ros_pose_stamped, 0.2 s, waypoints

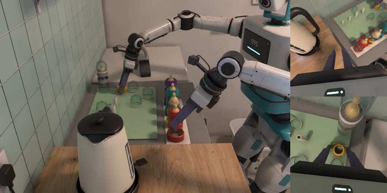R 677 -307 31, 34 -4 -94, -11 -99 0, 67. L 541 285 182, 47 -33 -82, -58 -82 0, 26. Base. Camera 738 1024 679, -12 -87 -47, -99 16 -4
right_pose: {position: {x: 0.6774, y: -0.3071, z: 0.0308}, orientation: {x: 0.983, y: -0.052, z: 0.175, w: 0.009}}
right_gripper: {position: 0.0670}
left_pose: {position: {x: 0.5411, y: 0.2848, z: 0.1815}, orientation: {x: 0.909, y: -0.288, z: 0.287, w: 0.090}}
left_gripper: {position: 0.0261}
base: {forward: 0.0000, left: 0.0000, turn_left: 0.000}

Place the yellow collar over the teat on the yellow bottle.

right_pose: {position: {x: 0.6774, y: -0.3071, z: 0.0276}, orientation: {x: 0.983, y: -0.052, z: 0.175, w: 0.009}}
right_gripper: {position: 0.0460}
left_pose: {position: {x: 0.5411, y: 0.2849, z: 0.1815}, orientation: {x: 0.909, y: -0.288, z: 0.288, w: 0.090}}
